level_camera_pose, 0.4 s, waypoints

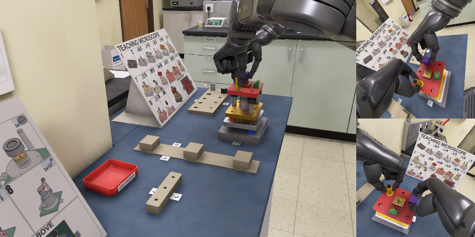R 199 262 945, -13 95 -29, -92 0 40, 18, tips 16 29 124, 24 62 125, 6 62 125, -10 43 56, -22 41 51. L 165 260 870, 17 98 5, 38 -2 -93, 5, tips 12 -32 124, 16 -57 126, 7 -46 62, -10 -43 56, -22 -42 51. Base. Camera 439, -1 40 92, 100 2 0
R550565486487595471408500540018t500500500i500500500m500500500r500500500l500500500 L541565468517598505538498407005t500500500i500500500m500500500r500500500l500500500 B500500500

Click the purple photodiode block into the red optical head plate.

R550565486487595471408500540003t501508498i500497499m500496499 L541564468517598505538498407000t502492498i501508497m500501501r500500501l500500501
